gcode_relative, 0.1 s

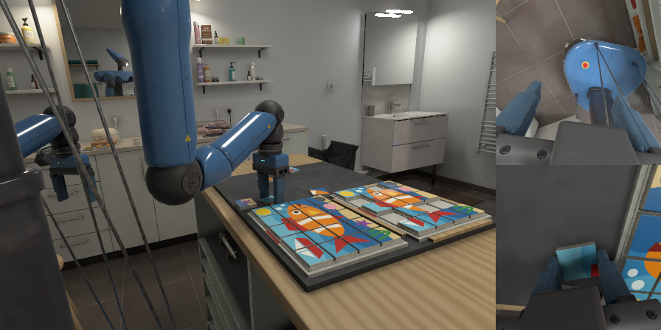R 344 -329 893, 0 0 -100, -60 -80 0, 47. L 235 217 911, 0 0 -100, 0 -100 0, 94. Base. Camera -368 -460 1172, 93 25 -25, 25 -97 -6

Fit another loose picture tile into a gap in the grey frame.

T1 G91 G1 X0.0 Y0.0 Z5.0 A0.0 B0.0 C0.0 S35.9
